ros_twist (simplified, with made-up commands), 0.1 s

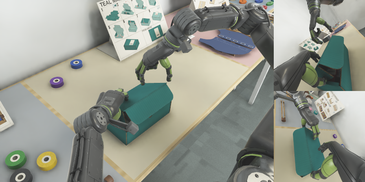R 452 9 168, -8 -8 -99, 72 69 -11, 76, tips 15 1 124, 23 92 126, 6 92 125, -10 40 66, -21 39 60. L 478 156 102, 22 -41 -88, -42 78 -47, 64, tips 15 -11 124, 24 -93 125, 6 -87 125, -10 -41 65, -21 -39 59. Base. Camera 57 537 669, 51 -56 -65, -73 -68 2

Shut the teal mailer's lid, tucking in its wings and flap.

right_twist: {linear: {x: -0.036, y: 0.081, z: 0.004}, angular: {x: -0.05, y: 0.05, z: -1.03}}
right_gripper: {position: 0.076}
right_thumb: {thumb_x: 0.000, thumb_y: 0.000, thumb_z: 0.000}
right_index: {index_x: 0.000, index_y: 0.000, index_z: 0.000}
right_middle: {middle_x: 0.000, middle_y: 0.000, middle_z: 0.000}
right_ring: {ring_x: 0.000, ring_y: 0.000, ring_z: 0.000}
right_little: {little_x: 0.000, little_y: 0.000, little_z: 0.000}
left_twist: {linear: {x: 0.005, y: -0.001, z: -0.003}, angular: {x: 0.00, y: 0.00, z: 0.00}}
left_gripper: {position: 0.068}
left_thumb: {thumb_x: 0.000, thumb_y: 0.000, thumb_z: 0.000}
left_index: {index_x: 0.000, index_y: 0.000, index_z: 0.000}
left_middle: {middle_x: 0.000, middle_y: 0.000, middle_z: 0.000}
left_ring: {ring_x: 0.000, ring_y: 0.000, ring_z: 0.000}
left_little: {little_x: 0.000, little_y: 0.000, little_z: 0.000}
cmd_vel: {linear: {x: 0.000, y: 0.000}, angular: {z: 0.00}}
